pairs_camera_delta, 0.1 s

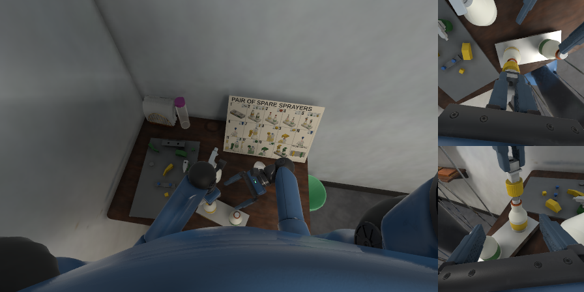R 55 193 830, -83 51 22, -39 -82 42, 94. L -42 181 763, 1 46 89, 68 65 -35, 17. Base. Camera 990, 0 -47 -88

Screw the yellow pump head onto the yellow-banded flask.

R: position x=-3 y=-1 z=+3 rotation rx=+8.0 ry=-4.3 rz=-2.8 grip=-8 | L: position x=-2 y=+10 z=+7 rotation rx=+4.5 ry=+2.9 rz=-1.0 grip=-17 | base forward=+0 left=+0 turn_left=+0.0
